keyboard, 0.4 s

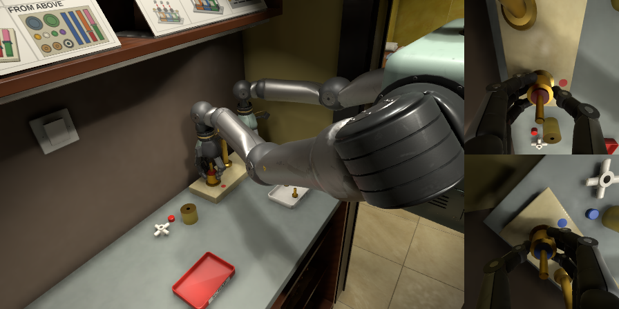R 11 595 1054, 2 100 1, 29 0 -96, 34, tips 0 -24 145, 23 17 145, 0 27 147, -23 18 145. L -125 594 867, 1 100 0, 76 -1 -65, 34, tips 0 24 145, 23 -16 145, 0 -28 147, -23 -17 145. Base. Camera 664, -5 51 86, 100 9 0

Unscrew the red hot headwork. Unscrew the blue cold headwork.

R> w1 k1 q29 x15 L> w1 q29 x15 thumb 0 4 2 index 0 -3 0 middle 0 -2 0 ring 0 -2 1
